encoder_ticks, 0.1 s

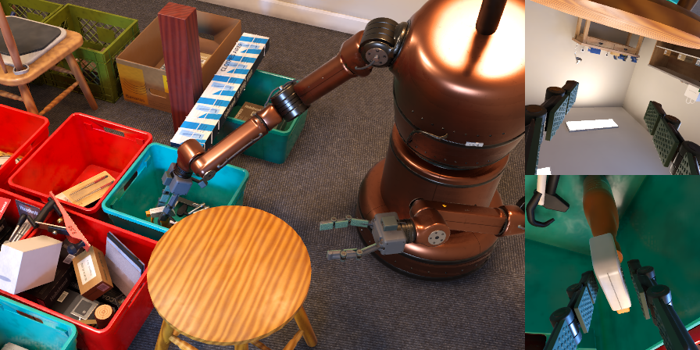R joints 14 41 22 56 34 -42 20, 455 -849 220, 31 -36 -88, 76 64 0, 40. L joints 37 13 -49 106 5 -15 13, 637 -217 584, 50 -86 0, 86 50 0, 82. Torso joints 57. Camera 1554 -28 1776, -64 -26 -72, -38 93 0
2208,2514,2300,2688,2438,1572,2278,40,2474,2194,1489,3252,2101,1881,2192,82,57

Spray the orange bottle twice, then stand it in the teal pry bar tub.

2207,2513,2299,2688,2438,1572,2278,45,2474,2194,1489,3252,2101,1881,2192,82,57
